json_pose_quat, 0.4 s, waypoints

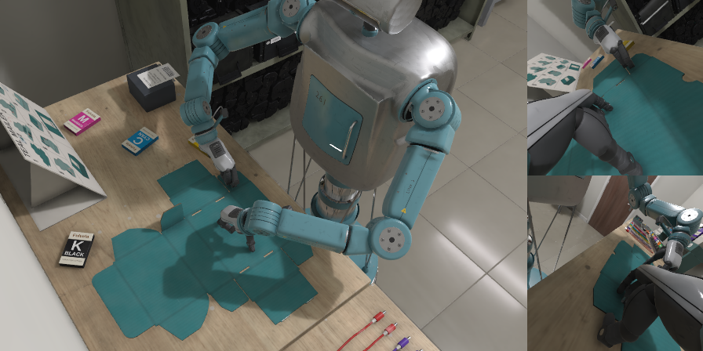R 381 -124 -2, -6 7 -100, 9 99 6, 26, tips 17 18 106, 16 75 107, 6 44 75. L 477 52 12, 0 0 -100, -17 98 0, 72, tips 15 12 123, 15 -106 123, 6 -43 74. Base. Camera 919 648 1169, -42 -48 -77, -79 61 5
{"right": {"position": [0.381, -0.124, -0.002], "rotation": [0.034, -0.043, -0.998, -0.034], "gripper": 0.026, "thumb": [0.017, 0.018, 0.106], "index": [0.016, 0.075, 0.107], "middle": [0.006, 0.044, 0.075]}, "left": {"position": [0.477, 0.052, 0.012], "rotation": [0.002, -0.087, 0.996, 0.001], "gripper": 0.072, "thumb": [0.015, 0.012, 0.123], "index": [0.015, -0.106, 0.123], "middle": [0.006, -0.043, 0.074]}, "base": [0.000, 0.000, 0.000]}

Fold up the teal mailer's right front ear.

{"right": {"position": [0.383, -0.110, 0.025], "rotation": [0.034, -0.047, -0.998, -0.033], "gripper": 0.027, "thumb": [0.016, 0.018, 0.106], "index": [0.016, 0.075, 0.108], "middle": [0.006, 0.043, 0.075]}, "left": {"position": [0.476, 0.053, 0.001], "rotation": [-0.002, -0.084, 0.996, 0.001], "gripper": 0.057, "thumb": [0.014, -0.001, 0.126], "index": [0.016, -0.103, 0.125], "middle": [0.006, -0.043, 0.075]}}
